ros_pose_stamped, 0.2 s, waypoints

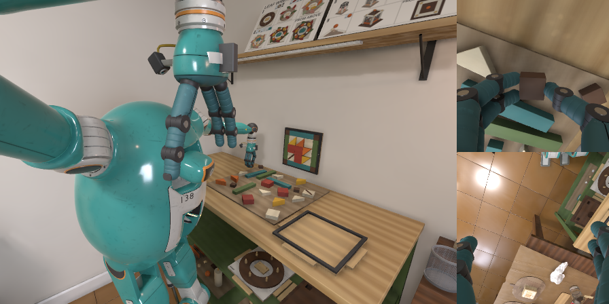R 327 -250 451, 0 0 -100, 0 100 0, 126, tips 0 -75 146, 12 74 147, -12 74 147. L 87 768 58, 0 0 -100, 18 98 0, 25, tips 0 20 145, 12 -21 146, -12 -21 146. Base. Camera 472 -506 534, -38 88 -28, 92 39 0
right_pose: {position: {x: 0.3268, y: -0.2497, z: 0.4512}, orientation: {x: -0.001, y: -1.000, z: -0.001, w: 0.000}}
right_gripper: {position: 0.1261}
right_thumb: {thumb_x: 0.0000, thumb_y: -0.0749, thumb_z: 0.1456}
right_index: {index_x: 0.0115, index_y: 0.0736, index_z: 0.1467}
right_middle: {middle_x: -0.0115, middle_y: 0.0736, middle_z: 0.1467}
left_pose: {position: {x: 0.0868, y: 0.7675, z: 0.0581}, orientation: {x: -0.088, y: -0.996, z: 0.002, w: 0.000}}
left_gripper: {position: 0.0248}
left_thumb: {thumb_x: 0.0000, thumb_y: 0.0204, thumb_z: 0.1454}
left_index: {index_x: 0.0115, index_y: -0.0215, index_z: 0.1462}
left_middle: {middle_x: -0.0115, middle_y: -0.0215, middle_z: 0.1462}
base: {forward: 0.0000, left: 0.0000, turn_left: 0.000}

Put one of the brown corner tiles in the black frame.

right_pose: {position: {x: 0.3268, y: -0.2497, z: 0.4511}, orientation: {x: -0.001, y: -1.000, z: -0.001, w: 0.000}}
left_pose: {position: {x: 0.0868, y: 0.7675, z: 0.0731}, orientation: {x: -0.088, y: -0.996, z: 0.003, w: 0.000}}
left_gripper: {position: 0.0098}
left_thumb: {thumb_x: 0.0000, thumb_y: 0.0098, thumb_z: 0.1416}
left_index: {index_x: 0.0115, index_y: -0.0128, index_z: 0.1437}
left_middle: {middle_x: -0.0115, middle_y: -0.0128, middle_z: 0.1437}
base: {forward: 0.0000, left: -0.0001, turn_left: 0.000}
